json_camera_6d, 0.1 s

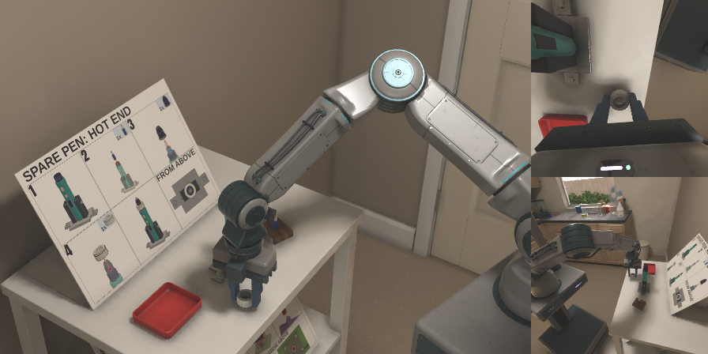R -38 228 1581, 1 80 60, 91 25 -34, 34. Camera 1151, 0 -80 -60
{"arm": {"position": [-0.038, 0.228, 1.581], "rotation": [0.424, -0.545, 0.723, 0.906, 0.249, -0.343], "gripper": 0.034}}

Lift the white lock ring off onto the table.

{"arm": {"position": [-0.037, 0.233, 1.585], "rotation": [0.421, -0.546, 0.725, 0.907, 0.248, -0.340], "gripper": 0.000}}
